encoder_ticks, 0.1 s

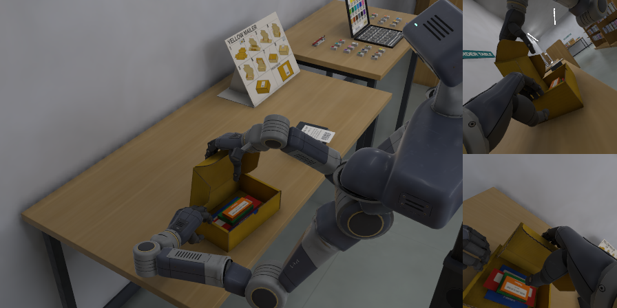R joints -28 46 -20 84 -20 -90 40, 554 84 207, 24 0 -97, 97 0 24, 86, tips 15 -4 124, 21 98 125, 4 97 125, -13 98 122, -28 98 106. L joints 33 38 -15 47 87 -100 -99, 525 196 70, 13 -67 -73, -13 72 -68, 32, tips 15 -24 124, 21 -71 126, 4 -70 125, -13 -71 122, -27 -73 109. Torso joints 571. Base. Camera -209 944 1040, 53 -63 -57, -76 -65 1
1727,2569,1818,3004,1815,1019,2503,86,15,-4,124,21,98,125,4,97,125,-13,98,122,-28,98,106,2424,2475,1883,2579,3038,907,920,32,15,-24,124,21,-71,126,4,-70,125,-13,-71,122,-27,-73,109,571,0,0,2048

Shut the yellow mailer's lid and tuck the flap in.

1707,2575,1836,3028,1847,936,2492,85,15,-3,124,21,97,126,4,97,125,-13,98,122,-27,98,106,2423,2474,1881,2578,3033,911,919,28,15,-24,124,21,-63,125,4,-70,125,-13,-70,122,-27,-73,109,570,0,0,2048
